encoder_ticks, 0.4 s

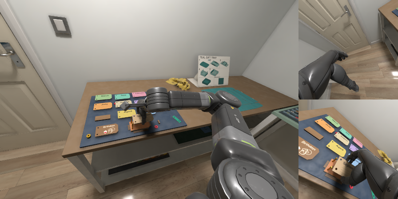R joints 89 67 -71 138 56 -97 85, 427 -266 82, 2 0 -100, 94 -35 2, 53, tips 15 11 124, 24 79 125, 6 79 125, -10 43 56, -22 41 51. L joints 134 85 -79 105 92 -98 20, 404 450 289, 0 0 -100, -100 0 0, 96, tips 15 12 123, 21 -106 124, 4 -106 125, -13 -107 122, -28 -104 102. Torso joints 176. Base. Head -38 30. Camera 151 -55 470, 59 -53 -61, -60 -79 11
3058,2815,1245,3619,2681,939,3013,53,15,11,124,24,79,125,6,79,125,-10,43,56,-22,41,51,3575,3018,1151,3244,3096,930,2276,96,15,12,123,21,-106,124,4,-106,125,-13,-107,122,-28,-104,102,176,0,0,2048,1619,2392

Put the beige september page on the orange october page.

3049,2782,1236,3611,2661,931,3035,38,16,30,123,23,70,124,6,70,123,-10,42,56,-21,41,51,3575,3018,1151,3244,3096,930,2276,96,15,12,123,21,-106,124,4,-106,125,-13,-107,122,-28,-104,102,176,0,0,2048,1620,2392
